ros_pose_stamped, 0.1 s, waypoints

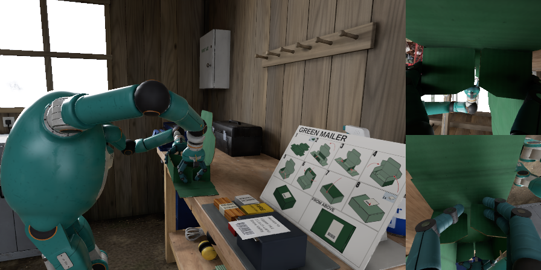R 460 -165 34, 0 35 -94, -100 9 3, 32, tips 0 -25 146, 12 24 147, -12 25 147. L 487 90 42, -10 -88 -47, 99 -11 0, 126, tips 0 94 133, 12 -83 140, -12 -85 139. Base. Camera 187 -1156 375, 31 94 -16, 95 -31 1
right_pose: {position: {x: 0.4600, y: -0.1649, z: 0.0341}, orientation: {x: -0.661, y: 0.729, z: 0.131, w: 0.121}}
right_gripper: {position: 0.0322}
right_thumb: {thumb_x: 0.0000, thumb_y: -0.0248, thumb_z: 0.1458}
right_index: {index_x: 0.0115, index_y: 0.0236, index_z: 0.1465}
right_middle: {middle_x: -0.0115, middle_y: 0.0253, middle_z: 0.1469}
left_pose: {position: {x: 0.4874, y: 0.0904, z: 0.0419}, orientation: {x: 0.638, y: 0.574, z: -0.384, w: 0.342}}
left_gripper: {position: 0.1261}
left_thumb: {thumb_x: 0.0000, thumb_y: 0.0936, thumb_z: 0.1329}
left_index: {index_x: 0.0115, index_y: -0.0830, index_z: 0.1402}
left_middle: {middle_x: -0.0115, middle_y: -0.0849, middle_z: 0.1385}
base: {forward: 0.0000, left: 0.0000, turn_left: 0.000}

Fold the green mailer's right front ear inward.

right_pose: {position: {x: 0.4665, y: -0.1329, z: 0.0371}, orientation: {x: -0.662, y: 0.726, z: 0.155, w: 0.102}}
right_gripper: {position: 0.0315}
right_thumb: {thumb_x: 0.0000, thumb_y: -0.0247, thumb_z: 0.1456}
right_index: {index_x: 0.0115, index_y: 0.0243, index_z: 0.1471}
right_middle: {middle_x: -0.0115, middle_y: 0.0223, middle_z: 0.1459}
left_pose: {position: {x: 0.4870, y: 0.0901, z: 0.0412}, orientation: {x: 0.639, y: 0.573, z: -0.385, w: 0.339}}
left_thumb: {thumb_x: 0.0000, thumb_y: 0.0860, thumb_z: 0.1375}
left_index: {index_x: 0.0115, index_y: -0.0787, index_z: 0.1422}
left_middle: {middle_x: -0.0115, middle_y: -0.0797, middle_z: 0.1413}
base: {forward: 0.0003, left: -0.0002, turn_left: 0.000}
